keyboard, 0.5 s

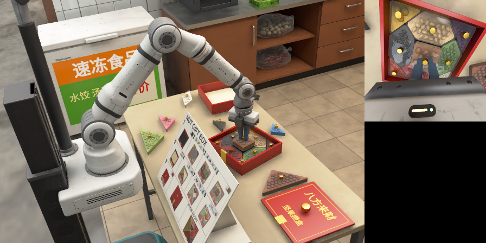R 166 905 1237, 0 100 0, 81 0 -58, 13. Base. Camera 983, -5 55 84, 100 9 0

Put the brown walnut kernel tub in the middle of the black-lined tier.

> f26 x13
